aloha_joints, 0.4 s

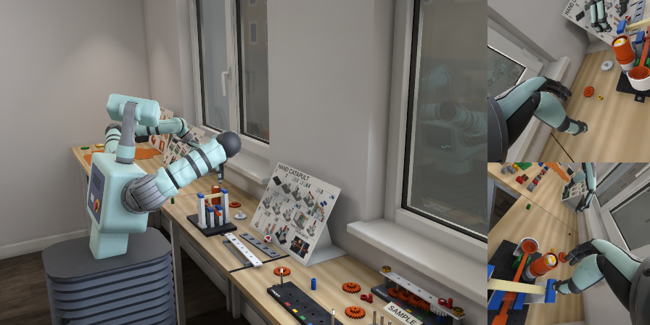R joints 126 36 -96 93 115 -45 31, 498 113 202, 0 0 -100, 44 90 0, 45, tips 12 11 105, 18 68 105, 3 68 105. L joints 56 103 -33 111 124 -65 18, 501 352 218, 0 0 -100, -87 49 0, 57, tips 12 -5 105, 18 -74 105, 3 -74 105. Torso joints 167. Base. Camera -273 -1656 816, 43 86 -27, 89 -46 -3
[0.979, 1.802, -0.577, 1.942, 2.160, -1.141, 0.306, 0.70, 0.012, -0.005, 0.105, 0.018, -0.074, 0.105, 0.003, -0.074, 0.105, 2.201, 0.632, -1.675, 1.631, 2.016, -0.780, 0.546, 0.55, 0.012, 0.011, 0.105, 0.018, 0.068, 0.105, 0.003, 0.068, 0.105, 0.167, 0.000, 0.000, 0.000]

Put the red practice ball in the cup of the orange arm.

[0.979, 1.806, -0.576, 1.941, 2.165, -1.141, 0.302, 0.70, 0.013, -0.004, 0.105, 0.018, -0.074, 0.105, 0.003, -0.074, 0.105, 2.008, 0.888, -1.533, 1.681, 2.240, -0.930, 0.060, 0.56, 0.012, 0.010, 0.105, 0.018, 0.068, 0.105, 0.003, 0.068, 0.105, 0.166, 0.000, 0.000, 0.000]
